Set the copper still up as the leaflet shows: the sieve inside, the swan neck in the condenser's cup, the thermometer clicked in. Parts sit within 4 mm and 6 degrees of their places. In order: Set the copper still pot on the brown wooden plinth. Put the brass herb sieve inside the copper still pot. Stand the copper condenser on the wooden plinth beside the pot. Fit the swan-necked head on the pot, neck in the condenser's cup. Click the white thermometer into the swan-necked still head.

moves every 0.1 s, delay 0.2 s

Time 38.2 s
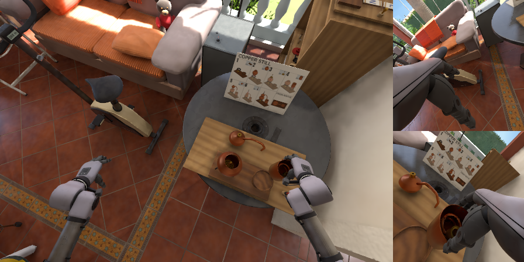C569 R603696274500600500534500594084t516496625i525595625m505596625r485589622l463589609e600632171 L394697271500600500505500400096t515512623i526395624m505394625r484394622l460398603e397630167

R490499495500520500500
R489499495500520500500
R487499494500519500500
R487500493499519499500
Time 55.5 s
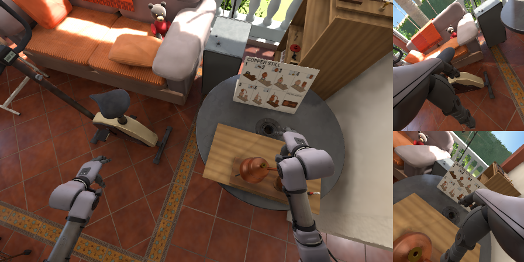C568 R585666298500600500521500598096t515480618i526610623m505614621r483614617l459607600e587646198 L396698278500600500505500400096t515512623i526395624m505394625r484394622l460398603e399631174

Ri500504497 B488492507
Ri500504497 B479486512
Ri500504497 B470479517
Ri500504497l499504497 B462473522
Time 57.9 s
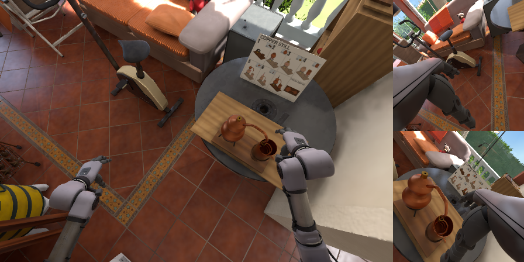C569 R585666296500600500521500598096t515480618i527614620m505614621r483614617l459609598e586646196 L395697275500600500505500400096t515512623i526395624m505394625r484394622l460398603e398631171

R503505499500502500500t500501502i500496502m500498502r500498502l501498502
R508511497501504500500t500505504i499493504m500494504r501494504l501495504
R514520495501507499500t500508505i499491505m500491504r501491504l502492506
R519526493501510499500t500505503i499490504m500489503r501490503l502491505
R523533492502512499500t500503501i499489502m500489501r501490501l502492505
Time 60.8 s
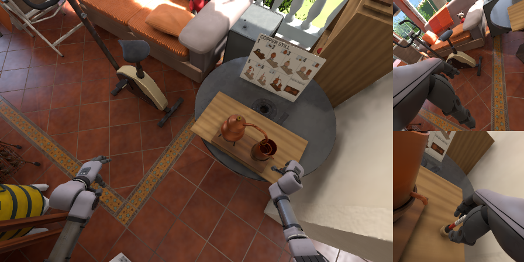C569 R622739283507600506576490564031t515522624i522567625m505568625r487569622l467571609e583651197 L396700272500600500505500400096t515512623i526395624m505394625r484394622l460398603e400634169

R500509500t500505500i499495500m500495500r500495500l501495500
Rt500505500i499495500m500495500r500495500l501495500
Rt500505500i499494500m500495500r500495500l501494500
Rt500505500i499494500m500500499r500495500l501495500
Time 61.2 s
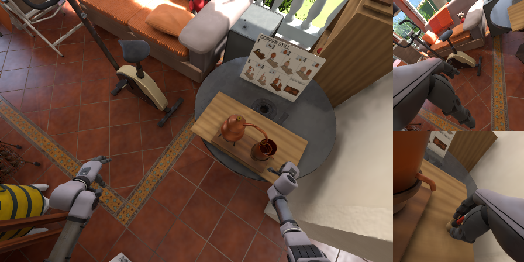C569 R622745283507600506576490564019t515528625i522561626m505562625r488562622l468564610e582651201 L396700272500600500505500400096t515512623i526395624m505394625r484394622l460398603e400634169

Rt500505500i499494500m500501500r500495500l501494500
Rt500505500i500500499r500495500l501494500
Rt501509497i499493497m500498499r500495500l501494500
Rt503523491i499485494m500493497
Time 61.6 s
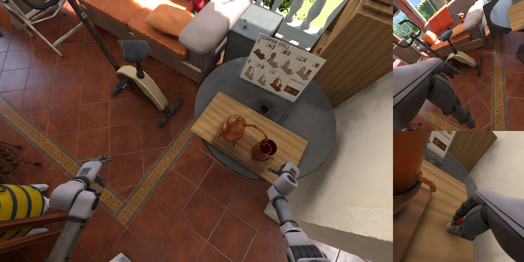C569 R622744283507600507576490564012t515532625i521557627m505562625r488557622l470558610e582652201 L396700272500600500505500400096t515512623i526395624m505394625r484394622l460398603e400634169

Rt504532484i498478491m500490496
Rt503525489i498482492m500492497
Ri498482492m500490496r500499500
Rt504523490
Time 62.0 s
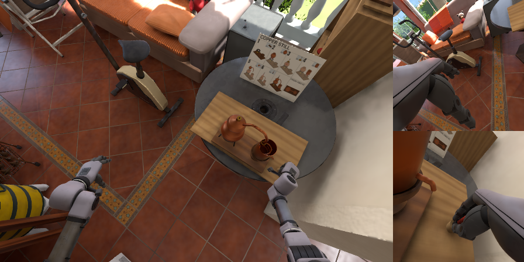C569 R621741285507600506576490564007t514537623i521556626m505562626r489553622l471553610e581648203 L395697275500600500505500400096t515512623i526395624m505394625r484394622l460398603e398631171

hold
hold
R500493499
R500485499
R497474501500497499500
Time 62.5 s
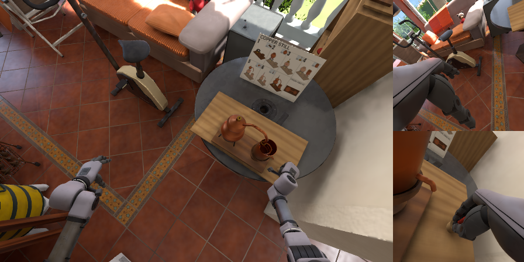C569 R621741285507600506576490564007t514536623i521556625m505562625r489552622l471553610e581648203 L395697275500600500505500400096t515512623i526395624m505394625r484394622l460398603e398631171

R492465502500494500500
R485457504500490500500t506524490
R479453506500487500500t507527488i498481492m500488495
R474452508500487500500t507531485i498479490m500487494
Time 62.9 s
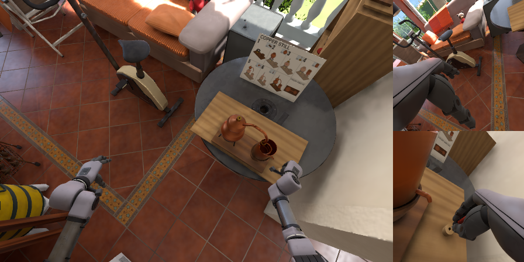C569 R619732283507600507573490568007t513536623i521555625m505562625r489552622l471553610e585649190 L396700272500600500505500400096t515512623i526395624m505394625r484394622l460398603e400634169

R471452509500487500500t507534482i498477489m500486493
R471454509500486500500i498478489
R470454508499485500500t508535482i498477489m500485493r500499500l500499500
R470453508499484500500
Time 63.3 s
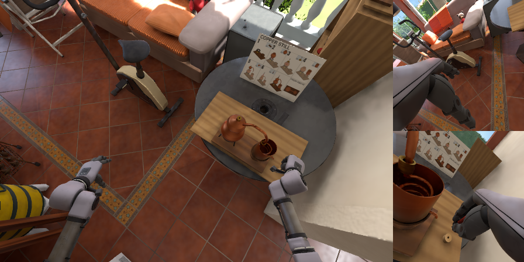C569 R608712286506599509558489581006t514537623i521555625m505562625r489552622l471553610e586647183 L396700272500600500505500400096t515512623i526395624m505394625r484394622l460398603e400634169

R471454509500484501500
R471453509500484501500
R471453510500484501500
R470455512500484501500
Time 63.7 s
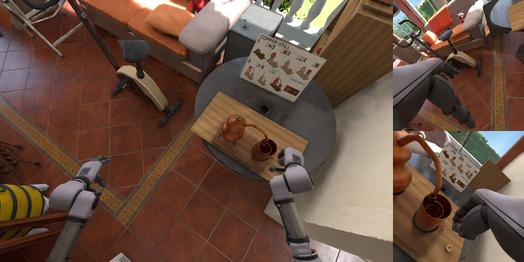C569 R596692291505599509541490591006t514537623i521555626m505562625r489551622l471552610e584644183 L395697275500600500505500400096t515512623i526395624m505394625r484394622l460398603e398631171

R468456515500483500500
R466460521500483500500
R465468527500483501500
R464475534499482501500
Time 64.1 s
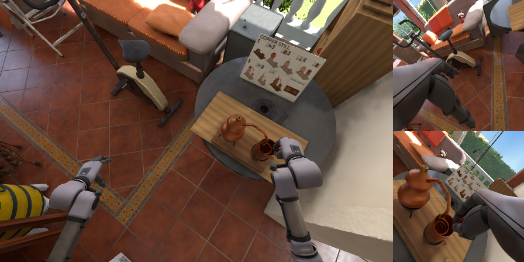C569 R583674295502599510515490598006t514537623i521555626m505562625r489551622l471552610e580651189 L396700272500600500505500400096t515512623i526395624m505394625r484394622l460398603e400634169

R464482539499482500500t507531485i498479490
R464490543500483500500t506524490i499482492m500487494
R466496544500485501500
R467501545500486501500t506524490m500488495
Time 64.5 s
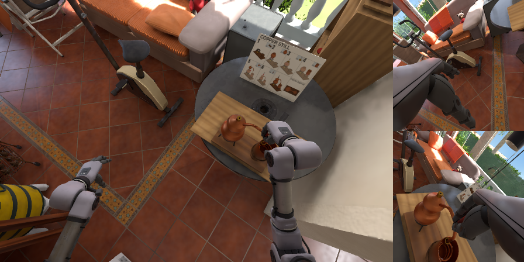C569 R568664309499600510490490599006t514537623i521555626m505561625r489551622l471552610e565655211 L396700273500600500505500400096t515512623i526395624m505394625r484394622l460398603e400634169

R469504543500487500500t506529487i498481491m500487494
R475508534501487500500t506533484i498479490
R483510524501487500500t507536482i498477489m500486494
R492510512500490500500
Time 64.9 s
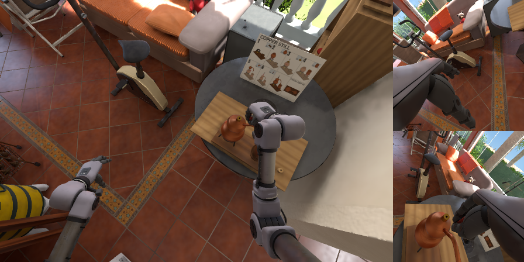C569 R553662330497600509470491595007t515536624i521554626m505560625r489551622l471552610e553649232 L395697275500600500505500400096t515512623i526395624m505394625r484394622l460398603e398631171

R497509505500494500500i498476488m500484493r500499500l500499500
R500506501501497501500t506533484i498477489m500485493
Rt505525489i498481492m500487494
R501500499500500500500
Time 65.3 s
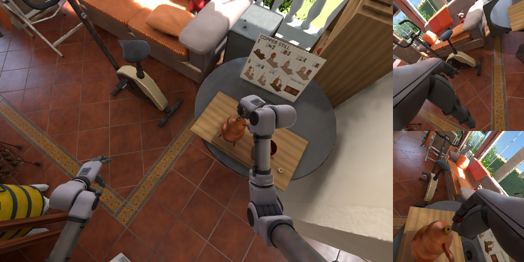C569 R551669332496600508458491590006t515536624i521554626m505561625r489550622l471552610e556651232 L396700272500600500505500400096t515512623i526395624m505394625r484394622l460398603e400634169

hold
hold
R499503500
R498507500
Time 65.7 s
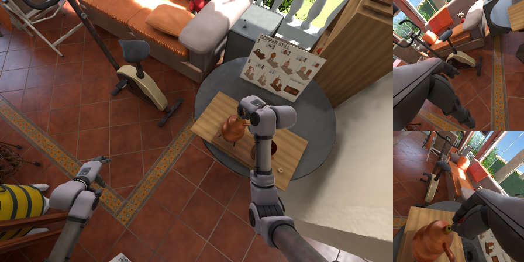C569 R551669332496600509458490590006t515536624i521554626m505560625r489550622l471551610e556651232 L396700272500600500505500400096t515512623i526395624m505394625r484394622l460398603e400634169

R498508499
R499507500
R500507500
R500506500
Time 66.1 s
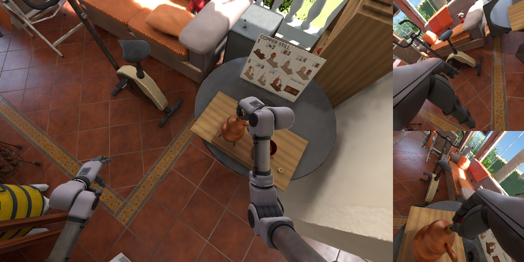C569 R549669334496600509458490590006t515536624i521554626m505560625r489550622l471551610e554648233 L395697275500600500505500400096t515512623i526395624m505394625r484394622l460398603e398631171

R500504500
hold
Rt505530487i498480491m500487494
Rt506533484i498478489m500486493
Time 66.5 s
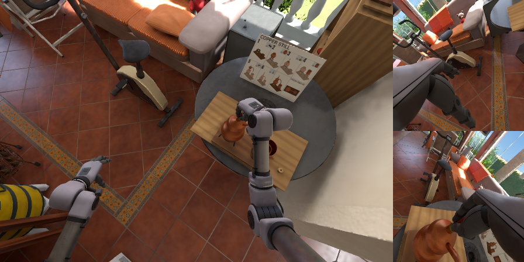C569 R549671334496600509458490590006t515536624i521554626m505560625r489550622l471551610e554648233 L395697275500600500505500400096t515512623i526395624m505394625r484394622l460398603e398631171

Rt506536481i498476488m500485493
R500504500
R500506500t507537481i498476488m500484493r500499500l500499500
R501508499
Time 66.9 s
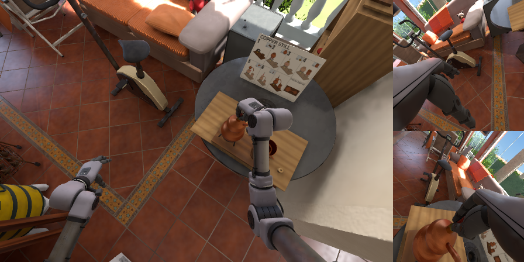C569 R550674332496600509458490590006t515536624i521554626m505560625r489550622l471551610e555651231 L396700272500600500505500400096t515512623i526395624m505394625r484394622l460398603e400634169

R501507499
R500508499
R500510498
R500511497
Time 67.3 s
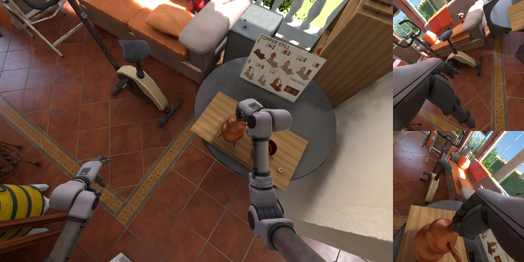C569 R549672334495599509458490590006t515536624i521554626m505560626r489549622l471551610e554649232 L395697275500600500505500400096t515512623i526395624m505394625r484394622l460398603e398631171

R500512497
hold
hold
R500505498t505538479m500486494
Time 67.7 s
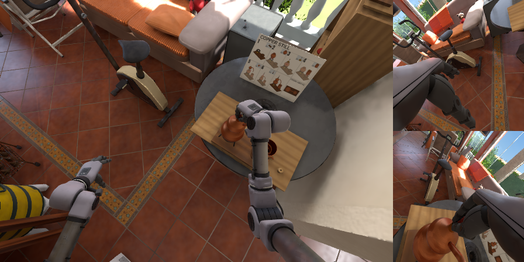C569 R549674334495599510458489590006t515536624i521554626m505560626r489549622l471551610e554649231 L395697275500600500505500400096t515512623i526395624m505394625r484394622l460398603e398631171

R500501499
R500499500
R501498500
hold
Rt507531485i498481491m500486494
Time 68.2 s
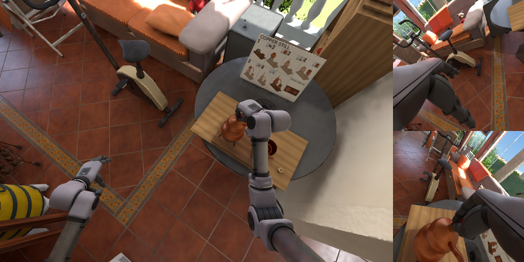C569 R550676332496600509458490590006t513537623i521553626m505561626r489549622l471551610e555652230 L396700272500600500505500400096t515512623i526395624m505394625r484394622l460398603e400634169

Rt507527488i499484493m500486494
Rt508527488
Rt506521492i499488495m500489496
R500500501t502507498i500496499m500496499
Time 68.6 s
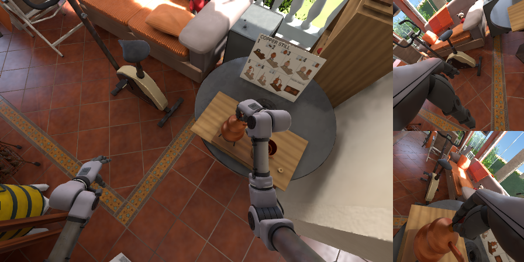C569 R550676332495600509458490590005t512537623i521552625m505562627r489549622l471551610e556652230 L396700272500600500505500400096t515512623i526395624m505394625r484394622l460398603e400634169

R500501501t499500500i500500499m500501500
R500501500i500500499r500501500l500501500
Rt500500499i500501500m500501500r500502500l500502500
Ri500501500m500501500r500502500
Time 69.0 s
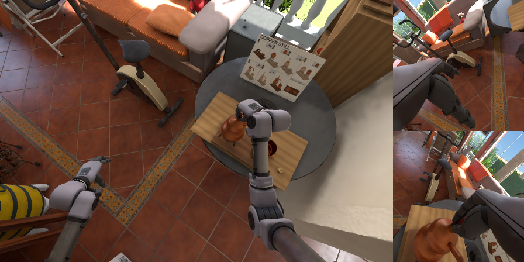C569 R549673334496600509458490590009t512534624i521554625m505563627r489549622l471551610e554649232 L395697275500600500505500400096t515512623i526395624m505394625r484394622l460398603e398631171

Rt501498500i500503500m500503500r500504500l499504500
Rt501494500i501509500m500506499r499508500l498507500
R500499500t502492501i502517500m500507499r499513500l497515500
R500493500t502490501i502517499m500508499r499515500l497517500
R500485500t502490500m500509499r499516500l497513500
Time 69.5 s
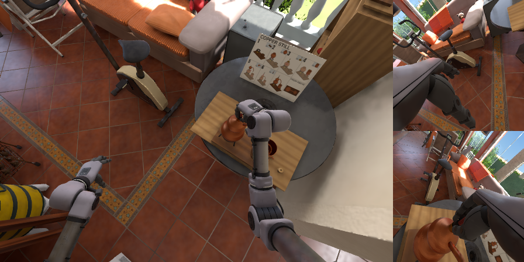C569 R550676332496600509458490590015t513532624i521558625m505567627r489554621l470555609e556652230 L396700272500600500505500400096t515512623i526395624m505394625r484394622l460398603e400634169

R500475500i500505500m500505499l498509500
R500466500i500501501m500501500l499504500
R500457500t500499500m500498500
R503455497
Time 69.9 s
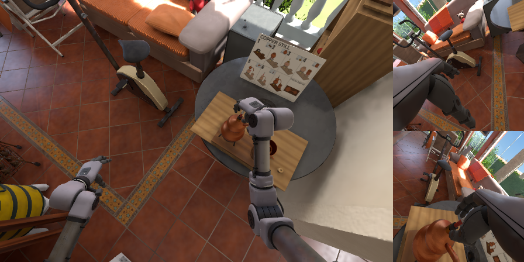C569 R550670332496600509458490590040t515520624i523574625m505577625r487573622l466573610e555651231 L396700272500600500505500400096t515512623i526395624m505394625r484394622l460398603e400634169

R513465484
R524482469m500499500
R530496460
R531500459500500500500
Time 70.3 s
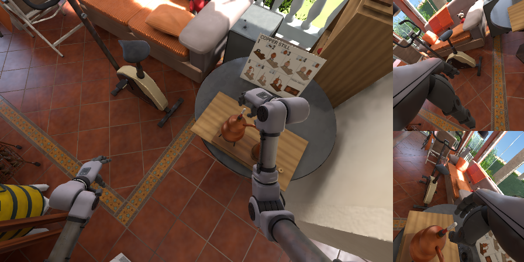C569 R553650330496599509458490590040t515519624i523574626m505575625r487575622l466575610e561648235 L395697275500600500505500400096t515512623i526395624m505394625r484394622l460398603e398631171

R527501464
R522501470
R516500479
R510500486
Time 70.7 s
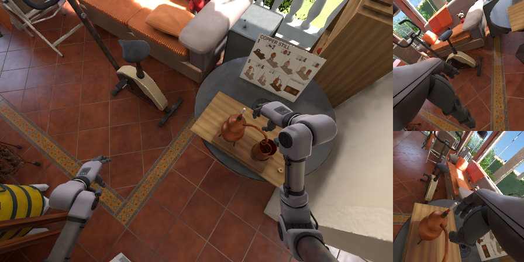C569 R565652313496599510458490590040t515519624i523574626m505574625r487575622l466575610e581651220 L396700272500600500505500400096t515512623i526395624m505394625r484394622l460398603e399634169

R504500494
hold
hold
hold
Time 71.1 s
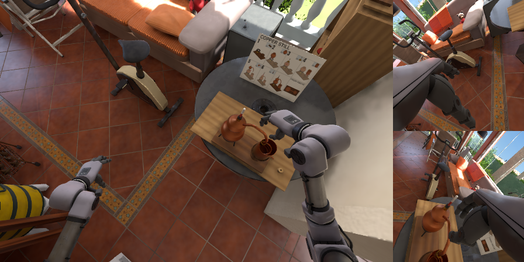C569 R569652307496599509458490590040t515519624i523574626m505574625r487575622l466575610e596646212 L396700272500600500505500400096t515512623i526395624m505394625r484394622l460398603e400634169

hold
hold
hold
hold
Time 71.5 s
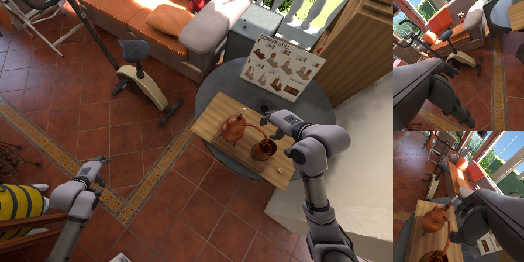C569 R569652307496599509458490590040t515519624i523574626m505574625r487575622l466575610e596646212 L396700272500600500505500400096t515512623i526395624m505394625r484394622l460398603e400634169

hold
hold
hold
hold
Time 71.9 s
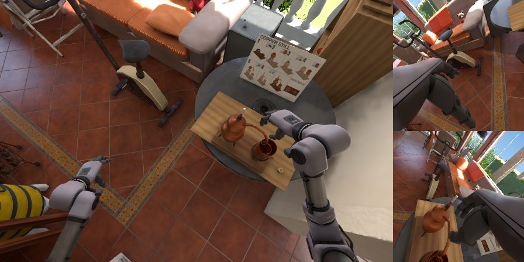C569 R569652307496599509458490590040t515519624i523574626m505574625r487575622l466575610e596646212 L396700272500600500505500400096t515512623i526395624m505394625r484394622l460398603e400634169

done
